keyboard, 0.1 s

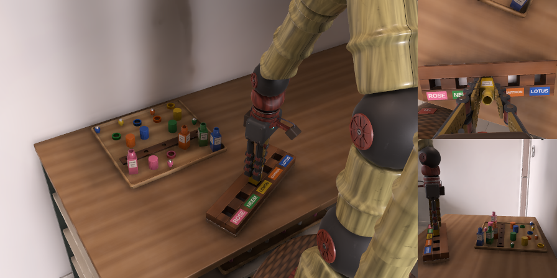R 157 786 817, 0 100 0, 58 0 82, 25. Base. Camera 878, 3 65 76, 100 -4 0

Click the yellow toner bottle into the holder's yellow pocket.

> f3 x8
